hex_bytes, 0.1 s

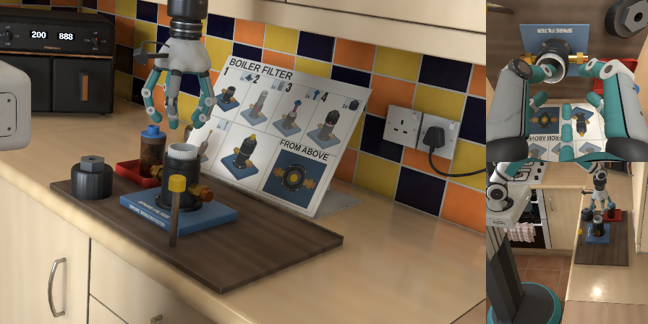R -91 279 1120, 0 100 0, 15 0 99, 63, tips 0 -39 147, 37 -12 147, 23 33 146, -24 32 147, -38 -12 147. Base. Camera 477, 3 30 95, 99 -11 0

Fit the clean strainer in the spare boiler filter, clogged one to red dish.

8978FC7FF800800800A5A80080E8007F28098007F17E480080E7ED800818807800800800800
